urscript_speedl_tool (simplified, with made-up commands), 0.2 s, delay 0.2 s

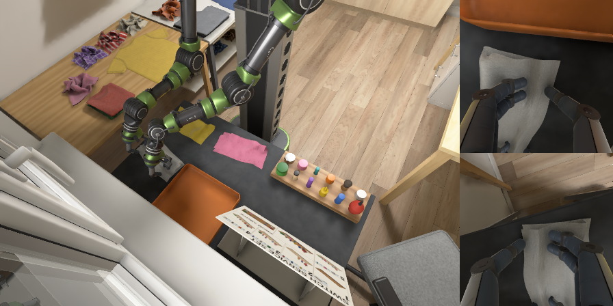R -488 981 639, 0 100 1, 71 0 70, 34, tips 0 -26 146, 12 27 147, -12 24 146. L -369 982 518, 0 100 0, -57 0 -82, 27, tips 0 21 144, 12 -23 146, -12 -23 146. Base. Camera 1000, -6 85 52, 100 7 0

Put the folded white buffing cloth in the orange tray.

right: speedl(in_tool([0.000, 0.040, -0.064, 0.00, 0.00, 0.00]), a=5)
right: rq_move(200)
right: set_thumb([0.000, 0.004, 0.000])
right: set_index([0.000, -0.017, 0.000])
right: set_middle([0.000, 0.002, 0.005])
left: speedl(in_tool([0.011, -0.043, -0.059, 0.00, 0.00, 0.00]), a=5)
left: rq_move(194)
left: set_thumb([0.000, 0.046, 0.019])
left: set_index([0.000, -0.033, 0.011])
left: set_middle([0.000, -0.030, 0.011])
set_base([0.000, 0.000, 0.00])
